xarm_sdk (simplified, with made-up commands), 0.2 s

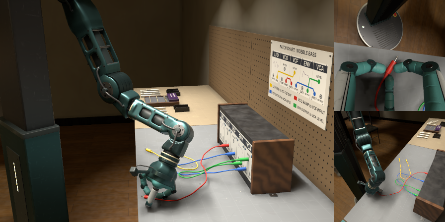R 137 -280 4, -5 48 -88, 81 53 24, 20, tips 0 -17 136, 16 9 137, -16 9 136. Base. Camera -482 -1096 576, 62 73 -27, 76 -65 -2
arm.set_servo_cartesian([137.0, -279.9, 4.4, 164.5, -24.3, 129.7])
arm.set_gripper_position(114)
arm.move_thumb(0.0, -17.3, 136.1)
arm.move_index(16.0, 9.3, 136.5)
arm.move_middle(-16.2, 9.3, 136.0)
base.move(0.0, 0.0, 0.0)

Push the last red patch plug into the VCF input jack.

arm.set_servo_cartesian([138.7, -280.4, -0.5, 164.2, -24.5, 129.9])
arm.set_gripper_position(63)
arm.move_thumb(0.0, -13.3, 134.1)
arm.move_index(10.0, 5.2, 132.5)
arm.move_middle(-10.2, 6.3, 133.0)
